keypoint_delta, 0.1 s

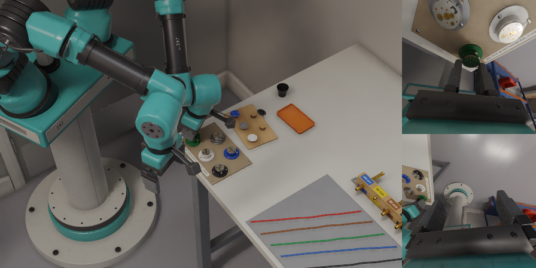R -127 1242 990, 0 100 0, -53 0 -85, 94. L -79 1453 1311, -24 97 10, -42 -1 -91, 27. Camera 1499, -2 75 67, 100 3 0

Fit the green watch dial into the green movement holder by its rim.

R500500500 L494503503502501507496500493
